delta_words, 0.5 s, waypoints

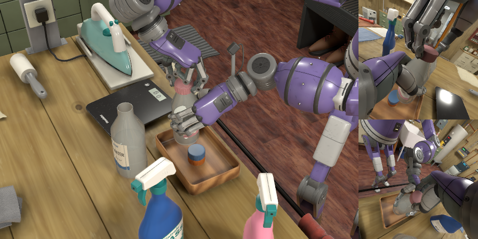R -2 679 875, -1 100 1, 95 1 -31, 34, tips 15 23 124, 23 71 125, 6 72 125, -10 43 56. L -16 772 881, -74 57 35, 43 0 90, 44, tips 15 -14 124, 21 -69 125, 4 -76 125, -13 -79 121. Camera 917, -1 67 74, 100 2 0

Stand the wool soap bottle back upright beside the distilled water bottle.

R up 1 away 1 cw 64 close 15t505540483i497479494m499480492r500500500 L right 1 up 1 tipaway 0 close 15t503459488i499525492m500515496r500505499
